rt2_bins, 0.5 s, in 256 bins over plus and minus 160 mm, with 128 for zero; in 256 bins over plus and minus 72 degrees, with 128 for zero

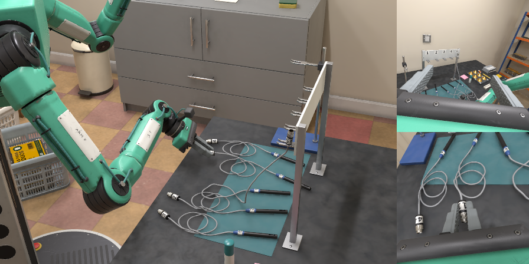R 583 -135 44, 72 -25 -65, -37 -93 -5, 15. L 521 132 530, 25 -97 -7, -97 -25 2, 110. Camera 272 -1490 1052, 17 81 -56, 97 -23 -4

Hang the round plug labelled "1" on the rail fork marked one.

0 145 119 195 169 120 89 255 128 128 128 128 128 128 0
